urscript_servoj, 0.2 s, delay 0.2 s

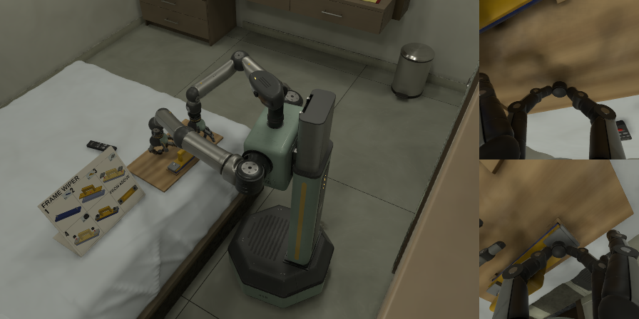R joints 105 32 -117 98 -69 10 -65, 545 -187 66, 0 0 -100, -77 -64 0, 20, tips 0 -20 144, 23 81 144, 0 18 146, -23 77 145. L joints 95 -13 -129 37 -52 28 27, 714 -63 43, 19 -15 -97, 60 80 0, 21, tips 0 21 145, 23 -103 129, 0 -18 147, -23 -102 129. Torso joints 450. Base. Camera -368 1257 1648, 30 -63 -72, -92 -39 -3
servoj([1.8393, 0.5593, -2.0484, 1.7100, -1.2103, 0.1754, -1.1388]) # right
rq_move(215) # right
set_thumb([0.000, -0.020, 0.144]) # right
set_index([0.023, 0.081, 0.144]) # right
set_middle([0.000, 0.018, 0.146]) # right
set_ring([-0.023, 0.077, 0.145]) # right
servoj([1.6507, -0.2332, -2.2475, 0.6503, -0.9048, 0.4919, 0.4668]) # left
rq_move(212) # left
set_thumb([0.000, 0.021, 0.145]) # left
set_index([0.023, -0.103, 0.129]) # left
set_middle([0.000, -0.018, 0.147]) # left
set_ring([-0.023, -0.102, 0.129]) # left
set_torso([0.450])
set_base([0.000, 0.000, 0.0000])

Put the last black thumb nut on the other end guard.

servoj([1.8402, 0.5599, -2.0478, 1.7119, -1.2108, 0.1746, -1.1375]) # right
rq_move(245) # right
set_thumb([0.000, -0.006, 0.139]) # right
set_middle([0.000, -0.003, 0.137]) # right
servoj([1.7674, -0.1734, -2.1670, 0.7767, -0.9804, 0.4840, 0.4745]) # left
rq_move(244) # left
set_thumb([0.000, 0.017, 0.143]) # left
set_index([0.023, -0.093, 0.137]) # left
set_middle([0.000, -0.009, 0.143]) # left
set_ring([-0.023, -0.092, 0.137]) # left
